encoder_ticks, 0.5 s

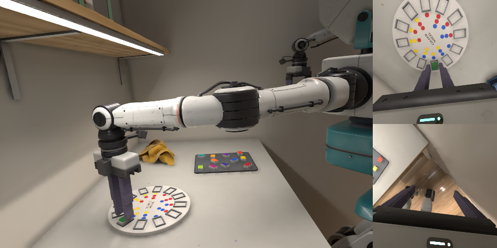R joints 152 26 -140 106 -39 71 -134, 407 -169 997, 0 0 -100, 0 -100 0, 128. L joints 90 89 -93 51 -88 88 -105, 304 747 823, 0 0 -100, -93 -38 0, 28. Torso joints 270. Camera -257 863 1165, 84 -49 -21, -52 -85 -8
3778,2349,456,3256,1599,2858,520,128,3074,3055,989,2633,1044,3047,852,28,270

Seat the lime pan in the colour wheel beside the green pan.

3779,2349,456,3257,1599,2858,521,128,3081,3083,1023,2823,1009,3082,1083,28,270
